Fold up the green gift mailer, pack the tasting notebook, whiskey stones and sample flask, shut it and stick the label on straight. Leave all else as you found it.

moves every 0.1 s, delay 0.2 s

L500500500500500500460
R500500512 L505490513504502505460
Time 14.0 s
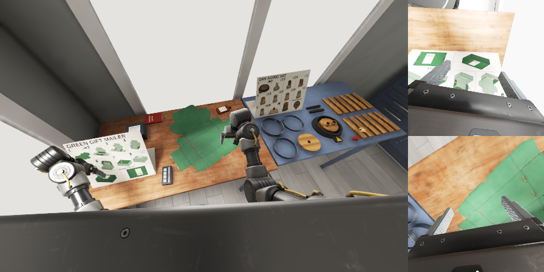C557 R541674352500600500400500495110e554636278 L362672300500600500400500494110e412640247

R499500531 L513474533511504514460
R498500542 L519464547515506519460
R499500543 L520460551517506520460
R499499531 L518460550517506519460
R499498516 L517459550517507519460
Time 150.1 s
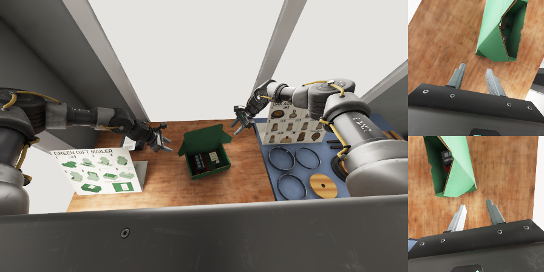C557 R544669370457589485470502595047e593572330 L454668342544589512530498405047e381566310

hold
hold
hold
R492505495503500506500 L509504499506500497500
R485507489506500511503 L518507499511500494503
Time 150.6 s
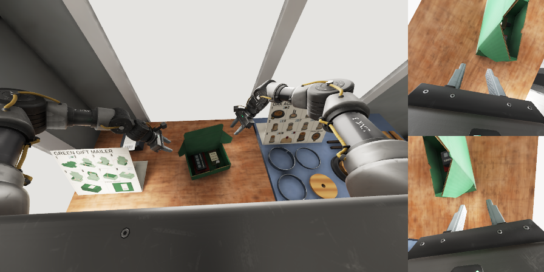C557 R543669370457589485470502595047e593572330 L454669342544589512530498405047e381566310

R485505489503500511500 L519505499509500493500
R487500492500499510515 L517501500505500492515
R485501489498499510500 L517501500503501490500
R482501487497499511500 L520501499503501489500
R479501485496499513500 L525501500504501487500
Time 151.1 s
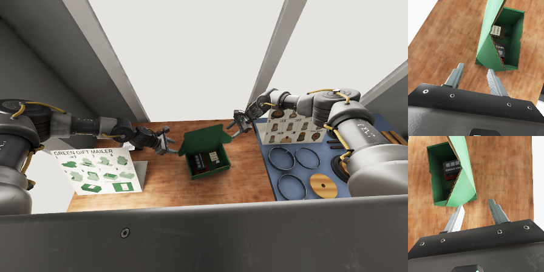C557 R536671366443581488469493595062e599579326 L462671342554581523530507405062e379575307

R477500486495499514482 L527500501505501486482
R477500487495499514500 L526500502505500486500
R477500489496500514464 L526499504504500486464
R478500493496500512500 L522500507504501487500
R479500499497499510470 L518500511504501489466
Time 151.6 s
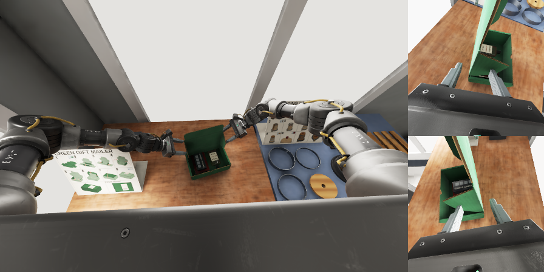C557 R525672358426564480469493595051e598588323 L475671342572564527530506405055e382587303

R482500502498499507500 L511500511502500494500
R487500503499500502492 L507499509500500498490
R492500504 L504499507500500499493
R495500503 L502499505500499500495
R495500501
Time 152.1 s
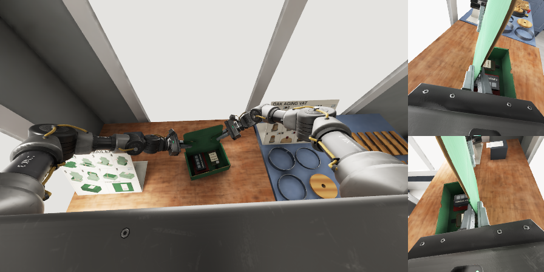C557 R518672358418553477469494595008e592592323 L482671347580553529530506405010e386592303

R495500499500500501515 L503499503
R497500497
R501499497501501499524
R517495501503501492500 L503500501
R531489505504501486500
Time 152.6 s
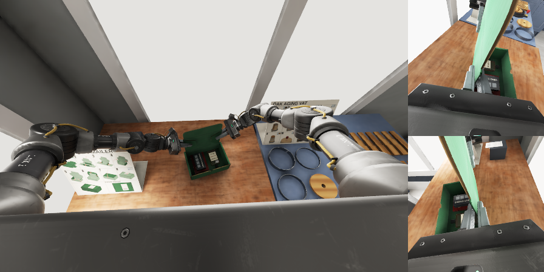C557 R516672358418553477469494595023e592592323 L483671348580553529530506405008e387592304

R532486507504501486500
R527486507504501487500
R523486507504501487500
R519483508503501487531 L499499499500500500500
R505469514497499485500 L500500498502500501500
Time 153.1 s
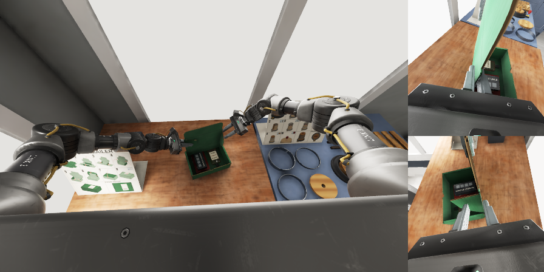C557 R530665362432572483470493595032e603578325 L483671349580553529531506405008e387592304

R489456518491498483500 L500500496505500501500
R473452515489498481500 L500500495507500502500
R463458506489499481500 L499500494507500502500e499501499
R453474492492499485500 L500500495506500502500
R447490479494498488500 L501500496505500501500
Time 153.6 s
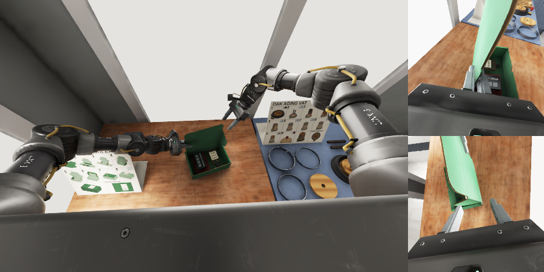C557 R526646368457586474468512594063e580557335 L483671347578553533530515406008e386593302

R449499473496498491500
R454501475497499493500 L501500499501500500500
R469501483498500495500
R485501492
R496500498
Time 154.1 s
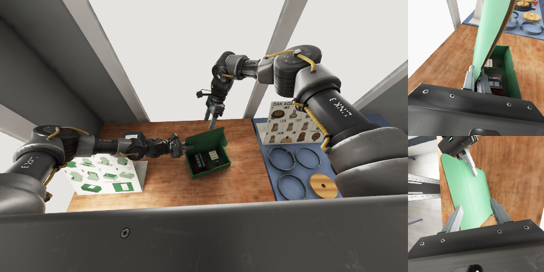C557 R501642358475590466470527592063e555555336 L484671346577552536530520407008e386594302

hold
hold
hold
hold
R501499499
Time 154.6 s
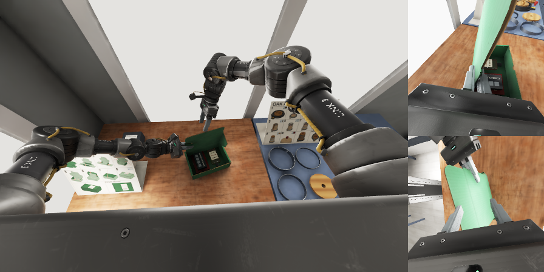C557 R499642357475591466471527592063e554555336 L484671345577552536530520407008e386594302

hold
hold
hold
R503504490500497500500
R506510480500496500500
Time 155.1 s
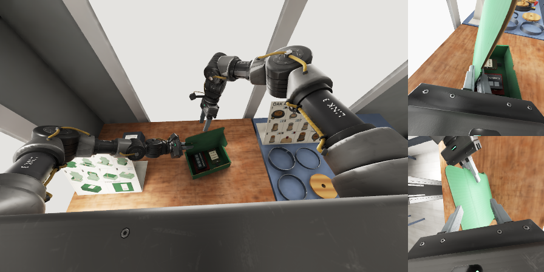C557 R499642356475591466471527592063e555555336 L484671345577552536530520407008e386594302

R508516477500497500500
R508521479 L500499501
R506525485
R504527490
R502526495
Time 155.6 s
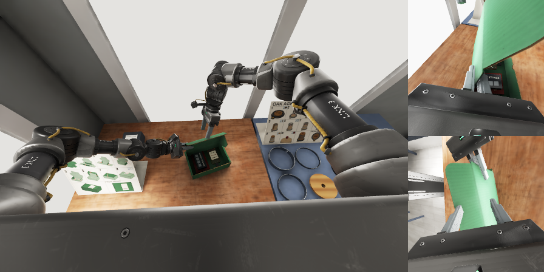C557 R501647348477590464467527590063e562558337 L484672345577552536529521407008e386594303

R501524498
R501522498500500500500
R501521497499500499500
R501520497498500498500
R501517497496500498500 L500499501500499499523
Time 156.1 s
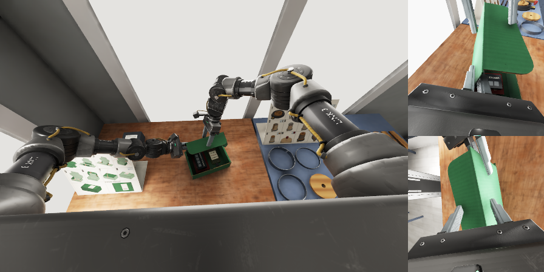C557 R503660344477590463467529590063e561568335 L484672345577552536529521407008e386594302

R502514497497500499497 L500500500502497500500
R502512495499500500508 L500501498504496501525
R503510493502500500500 L499502494507496502500
R503508492505500501500 L497503489508498504500
R504508490508500503500 L487501482503497509500
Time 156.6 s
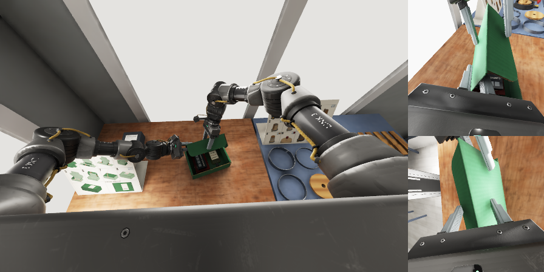C557 R504666343479589460467532589063e558571334 L484672345576552540531524408025e386595302

R505509488510500504500 L478497476498495513500
R505510487511500504490 L477493478495495513500
R505510488510500504500 L481492483494496511500
R503507492506500503509 L484493487495497510500
R501504497503500501500 L485493490496497509500
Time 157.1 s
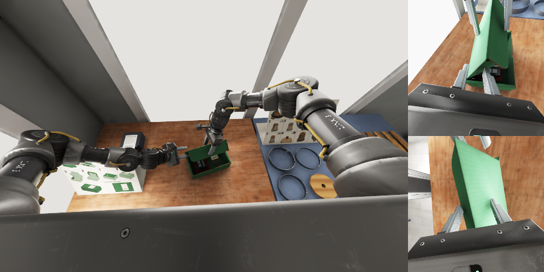C557 R505670337473593477466513593059e575574333 L475670334561564546533532411033e378590298

L490496493497498505500
R500502501 L495499497498499502500
L498500499
hold
hold
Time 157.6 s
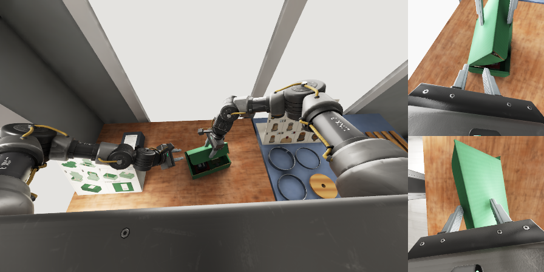C557 R506671336471594480466509593062e577575333 L470668330552573544533531411033e376586299

hold
hold
hold
L501499500
hold
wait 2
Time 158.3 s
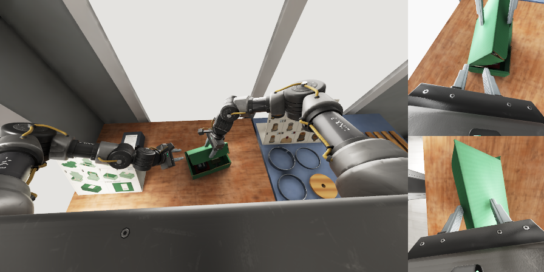C557 R506671336471594480466509593062e577575333 L470668330552573544533531411033e376586299

R501507497506500502495
R503512493512500504490
R503514491515500505493
R503515491515500506500
R503518493515500506500
R502519495515501506500
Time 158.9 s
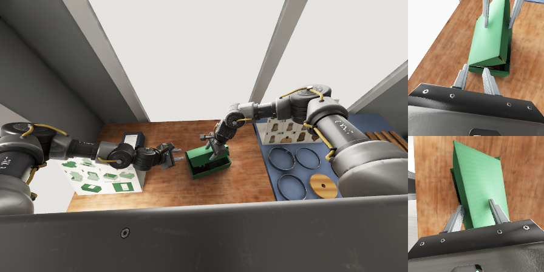C557 R507675333466594496465491593056e586581330 L470667330552573544533531411033e376586299

R501519496515501505500
R502519496513500504518
R504517492504500501500
R505513489494501498500
R504510491489500496500
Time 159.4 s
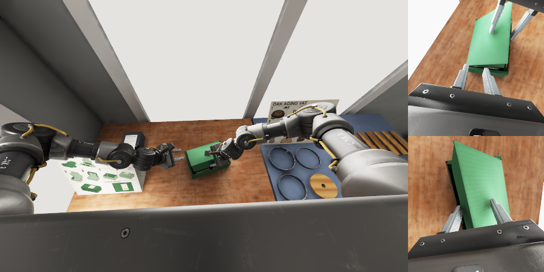C557 R508685329457588519468466588074e594592323 L470668330552573544533531411033e376586299

R504513491486499495500
R504517491485500494497
R504521490484500493500
R500514498485500495500
R500509500487499496500
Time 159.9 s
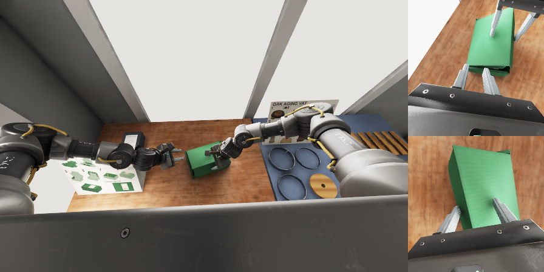C557 R510688326462592505467481592074e590591325 L470668330552573544533531411033e376586300

R500506499492500497500
hold
R500505499
hold
hold
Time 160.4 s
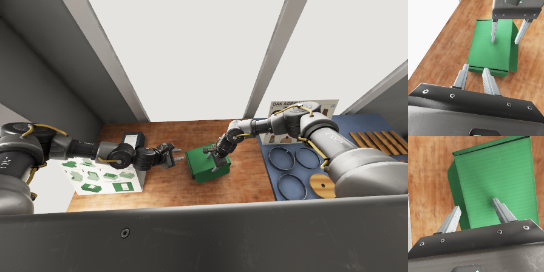C557 R510692326468594490466499594074e583591327 L470667330552573544533531411033e376586300

hold
R501502497506499502513
R502500494513499504500
R502496492515500506500
R503492493515501506503
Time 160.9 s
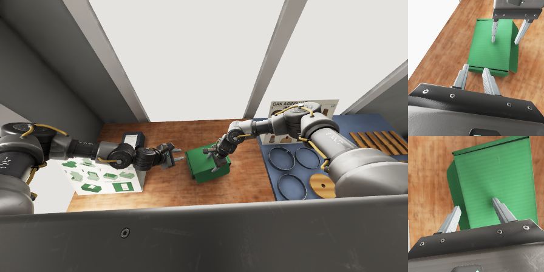C557 R510692325466594496466491594074e588592324 L470668330552573544533531411033e377586299

R502487498510501503500
R499484505503500501489
R496483510498500499500
R496484512495500498493
R495484512494500498500
